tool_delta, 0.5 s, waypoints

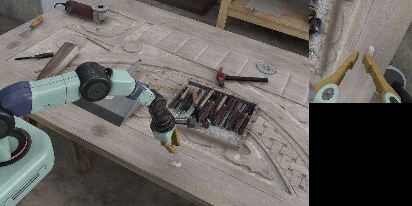R 117 778 632, 35 93 7, -35 20 -92, 13. Camera 1488, 5 68 73, 100 -7 0

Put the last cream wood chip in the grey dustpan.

R528523526492506504500
